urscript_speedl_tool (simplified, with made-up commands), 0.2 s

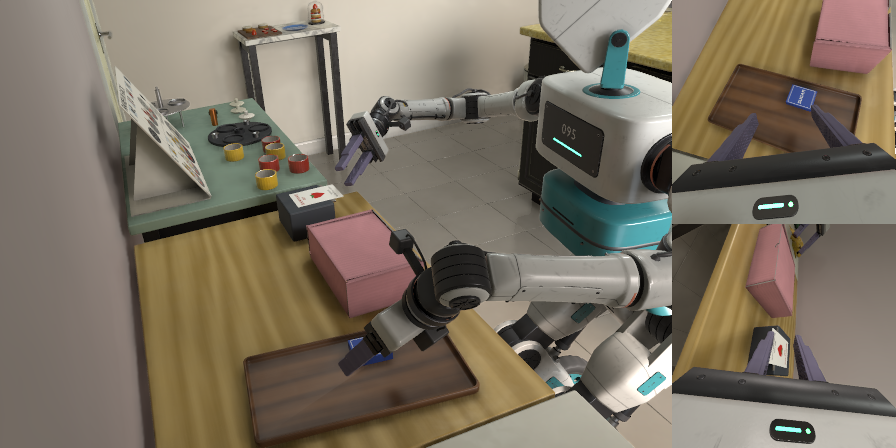R -23 561 1240, -44 29 -85, -40 -91 -11, 37. L 10 585 650, -39 80 46, 76 0 65, 100. Base. Camera 673, -4 49 87, 100 8 0

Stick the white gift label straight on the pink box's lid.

right: speedl(in_tool([-0.025, -0.054, -0.003, 0.00, 0.04, -0.21]), a=5)
right: rq_move(181)
left: speedl(in_tool([-0.077, -0.001, 0.097, 0.02, 0.06, -0.07]), a=5)
left: rq_move(57)
set_base([0.000, 0.000, 0.00])
